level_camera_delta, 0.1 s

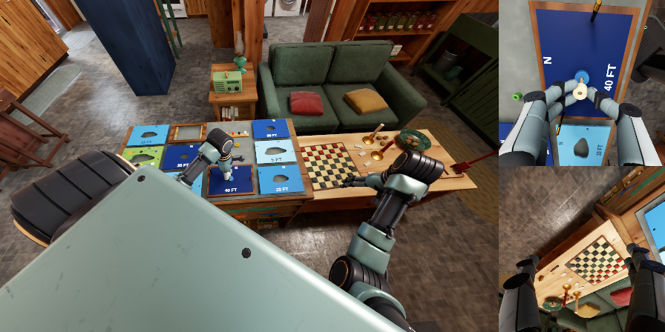R 427 581 243, 8 99 13, -85 0 53, 126, tips 0 -75 146, 12 74 147, -12 74 147. L -99 676 375, 0 100 0, 7 0 -100, 11, tips 0 14 145, 12 -14 146, -12 -14 147. Base. Head 32 58. Camera 757, 0 85 53, 100 0 0

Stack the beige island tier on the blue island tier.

R501500500500500500500 L508502499500500500489t500493497i500505498m500506498 B500500500
